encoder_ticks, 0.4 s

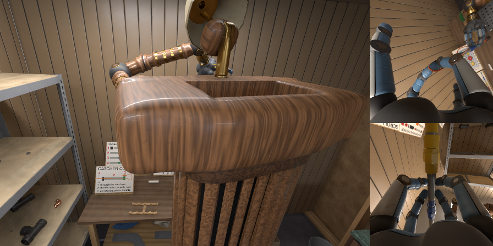R joints 87 -4 -50 105 89 -98 -123, 584 -241 468, 49 87 0, -62 35 71, 30, tips 0 -25 178, 25 0 178, 0 25 178, -24 0 178. L joints 12 104 -62 115 77 -79 97, 532 -252 953, 42 -61 -67, -85 -1 -52, 0, tips 0 7 163, 121 0 175, 0 -7 163, -121 0 174. Torso joints 744. Base. Camera -453 298 1127, 86 -33 -39, -33 -94 5
3035,2006,1478,3238,3059,937,650,30,0,-25,178,25,0,178,0,25,178,-24,0,178,2189,3230,1345,3359,2928,1151,3157,0,0,7,163,121,0,175,0,-7,163,-121,0,174,744,0,0,2048

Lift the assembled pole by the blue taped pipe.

3035,2007,1477,3238,3060,938,651,15,1,-16,174,13,-7,172,-5,14,173,-14,5,173,2189,3247,1368,3286,2963,1148,3088,0,0,4,161,122,0,174,0,-2,159,-122,0,174,744,0,0,2048
